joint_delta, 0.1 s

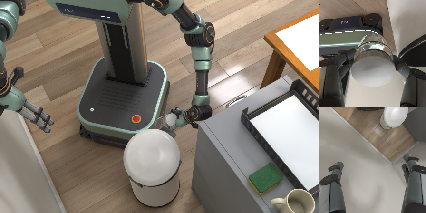R joints 111 -23 3 9 -112 -65, 613 13 1040, 0 0 -100, 0 100 0, 126, tips 0 -75 146, 12 74 147, -12 74 147. L joints -22 26 69 -109 69 -42, 184 297 363, -9 -61 -79, 99 -16 2, 71, tips 0 46 145, 12 -42 147, -12 -42 147. Torso joints 501. Camera 972 512 1890, -49 -16 -86, -25 97 -4

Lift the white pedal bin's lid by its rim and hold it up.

R501500498500501500500 L470531603513531569485t500482498i500514499m500515498
